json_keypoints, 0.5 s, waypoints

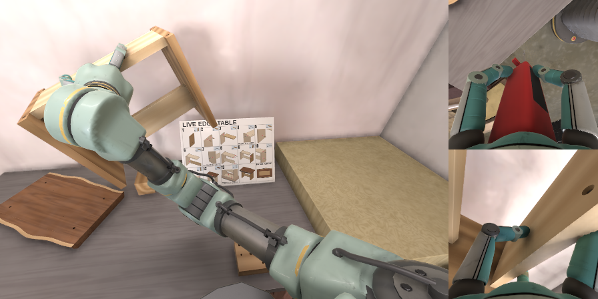R 622 -5 1378, 100 -10 -1, 5 41 91, 86, tips 0 4 133, 75 36 143, -58 32 149. L 457 408 1099, 0 0 -100, -51 -86 1, 39, tips 0 25 145, 21 -16 146, -30 -10 146. Base. Head -27 36. Camera 108 -36 1492, 72 -37 -59, -46 -89 1
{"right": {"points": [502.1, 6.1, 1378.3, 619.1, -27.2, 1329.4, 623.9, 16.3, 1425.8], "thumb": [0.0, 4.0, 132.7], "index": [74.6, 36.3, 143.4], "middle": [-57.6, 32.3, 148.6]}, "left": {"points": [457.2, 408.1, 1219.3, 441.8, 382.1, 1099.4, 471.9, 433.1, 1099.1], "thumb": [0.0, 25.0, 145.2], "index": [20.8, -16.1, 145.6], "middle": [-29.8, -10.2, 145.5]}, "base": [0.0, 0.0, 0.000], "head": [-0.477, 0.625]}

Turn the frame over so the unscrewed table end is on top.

{"right": {"points": [502.5, -12.2, 1347.4, 617.6, -82.9, 1339.2, 606.0, -2.0, 1434.1], "thumb": [0.0, 23.6, 111.2], "index": [72.6, 28.7, 144.8], "middle": [-67.7, 40.4, 142.7]}, "left": {"points": [456.3, 407.5, 1220.8, 444.8, 387.9, 1100.9, 467.4, 426.2, 1100.7], "thumb": [-1.0, -6.2, 127.6], "index": [-18.1, 6.2, 114.6], "middle": [17.0, 13.1, 109.4]}, "base": [0.2, 0.1, 0.000]}
